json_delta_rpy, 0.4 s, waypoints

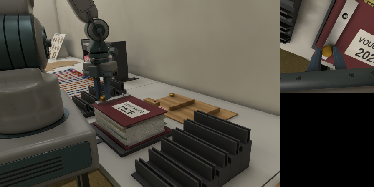R 296 215 119, 0 0 -100, 62 -78 0, 25. Base. Camera 73 -509 364, 43 85 -31, 88 -47 -5

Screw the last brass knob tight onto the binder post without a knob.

{"arm": {"position": {"x": 1.0, "y": -0.2, "z": -0.1}, "rotation": {"roll": 0.0, "pitch": 0.0, "yaw": -0.5}, "grip": 0.32}}
